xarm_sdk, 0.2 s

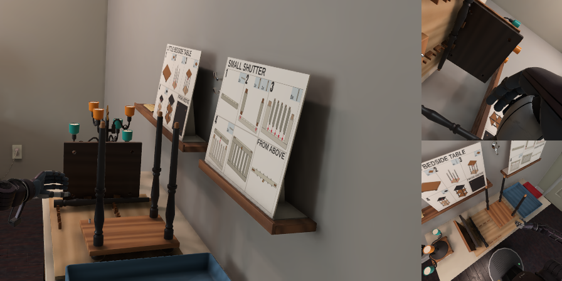R 381 -281 212, 99 7 -14, -6 100 7, 44, tips 12 11 104, 18 68 105, 3 68 105, -10 68 103, -23 69 92. Base. Camera 297 -1640 707, 35 91 -23, 94 -34 9
arm.set_servo_cartesian([380.8, -280.9, 212.5, 154.0, 80.8, 157.7])
arm.set_gripper_position(461)
arm.move_thumb(12.2, 11.2, 104.1)
arm.move_index(17.8, 67.5, 105.1)
arm.move_middle(3.4, 67.6, 104.9)
arm.move_ring(-10.3, 68.1, 102.6)
arm.move_little(-22.7, 69.4, 91.9)
base.move(0.0, 0.0, 0.0)

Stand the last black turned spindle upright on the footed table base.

arm.set_servo_cartesian([398.1, -241.6, 199.8, 159.2, 71.1, 165.3])
arm.set_gripper_position(459)
arm.move_thumb(12.2, 11.1, 104.1)
arm.move_index(17.8, 67.0, 105.2)
arm.move_middle(3.1, 67.8, 104.8)
arm.move_ring(-10.3, 68.3, 102.6)
